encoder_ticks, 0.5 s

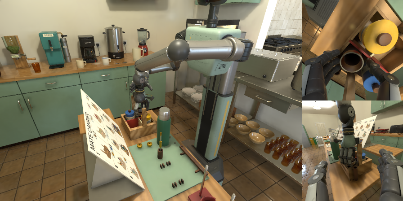R joints -21 36 13 111 -53 28 115, 449 -199 188, 50 87 -3, 87 -50 -1, 126, tips 0 -75 145, 23 74 147, 0 74 147, -23 74 147. L joints 96 -2 -118 79 -62 12 28, 516 -46 98, -2 -1 -100, 81 59 -3, 67, tips 0 44 145, 23 -40 146, 0 -40 147, -23 -40 147. Torso joints 773. Base. Camera 851 810 682, -38 -79 -48, -90 43 0
1813,2453,2194,3314,1444,2362,3357,126,0,-75,145,23,74,147,0,74,147,-23,74,147,3139,2029,702,2952,1342,2186,2370,67,0,44,145,23,-40,146,0,-40,147,-23,-40,147,773,0,0,2048

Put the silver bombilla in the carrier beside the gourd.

1812,2453,2195,3314,1444,2361,3357,126,0,-75,145,23,74,147,0,74,147,-23,74,147,3252,2065,763,3022,1279,2263,2396,64,0,43,145,23,-41,146,0,-40,147,-23,-40,147,773,0,0,2048
